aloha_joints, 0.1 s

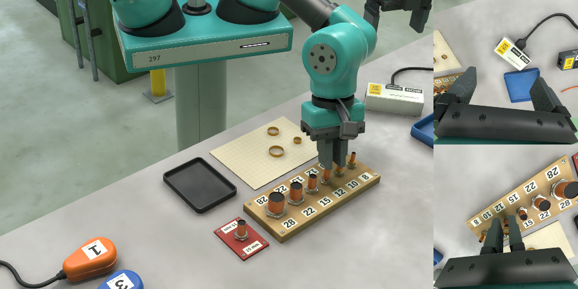R joints -24 68 53 -29 57 -143, 829 36 83, 26 0 -97, -1 -100 0, 13. L joints -9 26 103 -24 57 23, 598 259 192, 0 0 -100, 0 100 0, 94. Camera 1524 -361 729, -76 21 -62, 26 97 0
[-0.163, 0.456, 1.789, -0.415, 0.996, 0.408, 1.00, -0.414, 1.179, 0.931, -0.513, 0.987, -2.491, 0.14]

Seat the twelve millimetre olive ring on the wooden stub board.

[-0.163, 0.456, 1.790, -0.415, 0.996, 0.408, 1.00, -0.410, 1.186, 0.943, -0.520, 0.966, -2.482, 0.00]
